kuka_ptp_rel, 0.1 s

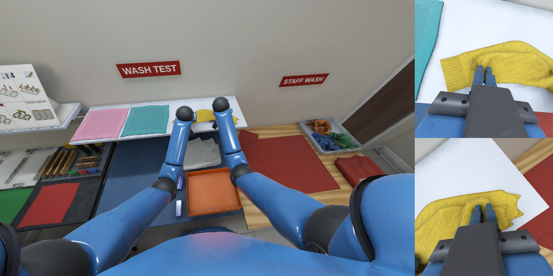R joints -11 34 89 -20 -92 29, 710 -174 1185, 54 -24 -81, -42 -91 0, 13. L joints -20 32 90 -12 -84 17, 704 39 1184, 65 -1 -76, -1 -100 0, 7. Torso joints 842. Base. Head -6 52. Camera 105 -8 1761, 61 -7 -79, -11 -99 0

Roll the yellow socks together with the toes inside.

R: PTP_REL {A1 0.00, A2 -0.03, A3 0.05, A4 0.01, A5 0.00, A6 -0.01}
R: GRIP(18.2)
L: GRIP(17.9)
